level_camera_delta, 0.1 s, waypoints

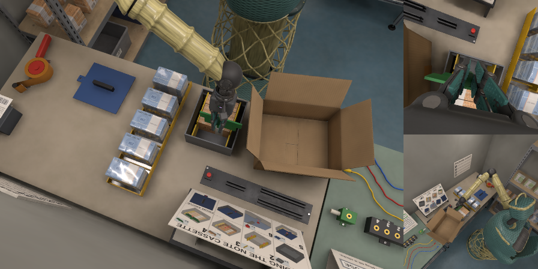R 45 998 397, -10 95 -30, -94 1 33, 13. Base. Camera 1207, -2 94 34, 100 2 0

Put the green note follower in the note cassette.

R476515499500500500487 B500500500
